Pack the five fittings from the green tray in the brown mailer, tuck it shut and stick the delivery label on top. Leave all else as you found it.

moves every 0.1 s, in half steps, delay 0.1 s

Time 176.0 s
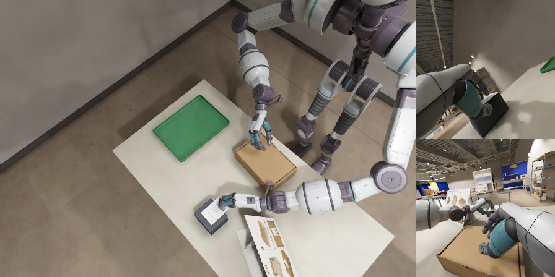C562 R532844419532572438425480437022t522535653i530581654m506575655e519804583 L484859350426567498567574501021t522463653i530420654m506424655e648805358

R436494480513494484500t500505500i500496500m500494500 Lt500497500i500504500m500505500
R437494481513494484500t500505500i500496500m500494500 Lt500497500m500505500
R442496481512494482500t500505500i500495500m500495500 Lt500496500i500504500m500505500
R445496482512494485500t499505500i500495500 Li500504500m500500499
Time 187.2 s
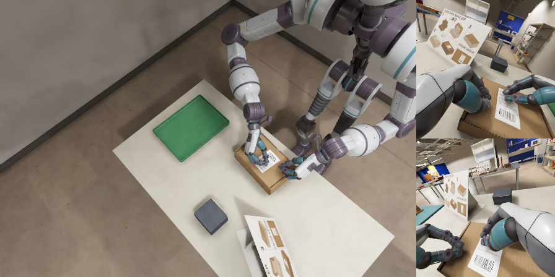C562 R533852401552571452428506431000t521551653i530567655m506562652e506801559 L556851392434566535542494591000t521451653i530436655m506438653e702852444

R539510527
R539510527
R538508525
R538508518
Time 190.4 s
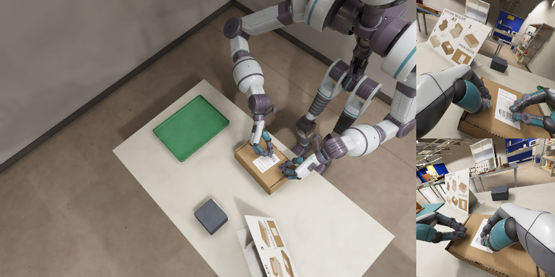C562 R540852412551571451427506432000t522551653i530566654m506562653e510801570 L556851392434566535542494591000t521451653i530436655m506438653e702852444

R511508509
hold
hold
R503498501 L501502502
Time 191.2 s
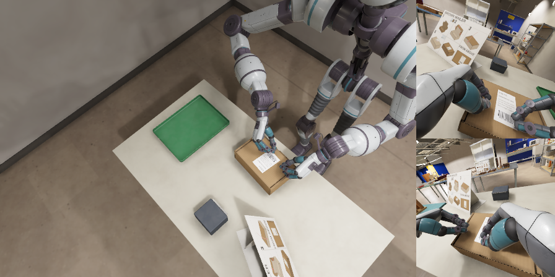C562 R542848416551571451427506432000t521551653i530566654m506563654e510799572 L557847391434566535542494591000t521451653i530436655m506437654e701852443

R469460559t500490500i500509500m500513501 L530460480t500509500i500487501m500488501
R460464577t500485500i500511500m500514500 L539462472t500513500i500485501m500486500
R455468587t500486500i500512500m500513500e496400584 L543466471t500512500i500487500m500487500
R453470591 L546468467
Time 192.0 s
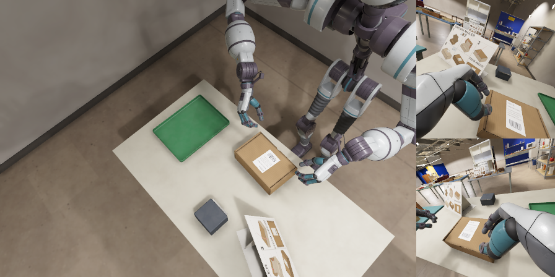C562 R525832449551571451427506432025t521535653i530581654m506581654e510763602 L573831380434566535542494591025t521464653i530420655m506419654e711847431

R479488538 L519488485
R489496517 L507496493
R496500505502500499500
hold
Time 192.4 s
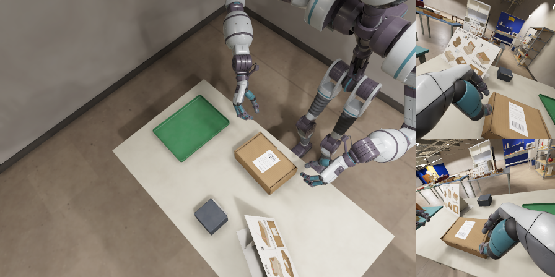C562 R521829456551571452427506432026t521535653i530581654m506581654e513752609 L576828377434567535542493591025t521465653i530420655m506419654e715845428

R502502499
hold
hold
hold
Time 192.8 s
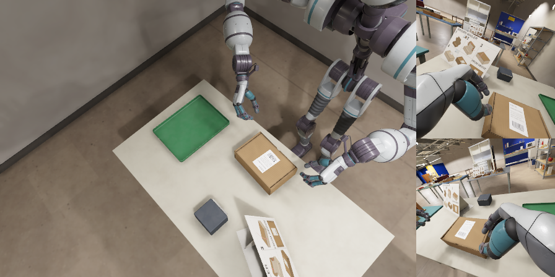C562 R521829456551571452427507432026t521535653i530581654m506581654e513753608 L576828377434567535542493591025t521465653i530420655m506419654e715845428

hold
hold
hold
hold
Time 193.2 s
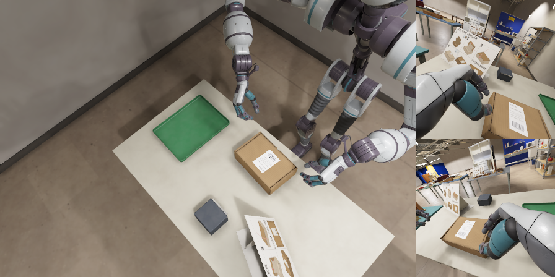C562 R521829456551571452427507432026t521535653i530581654m506581654e513753608 L576829377434567535542493591025t521465653i530420655m506419654e715845428

done
